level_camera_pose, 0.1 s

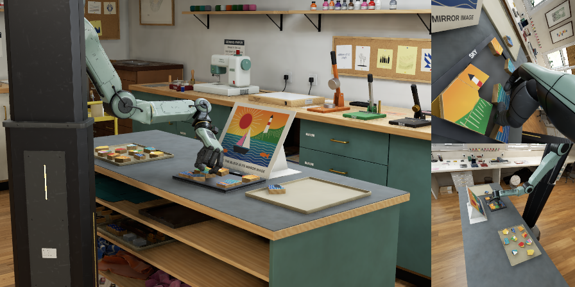R -37 569 2289, -30 92 -24, 62 0 -78, 20, tips 22 29 129, 23 82 131, 8 54 78, -13 51 69. Base. Camera 599, 0 20 98, 100 0 0
R491642822470592476562500422020t500500500i500500500m500500500r500500500 B500500500

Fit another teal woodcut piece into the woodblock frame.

R490643822470592476562500422005t500502499i501495498
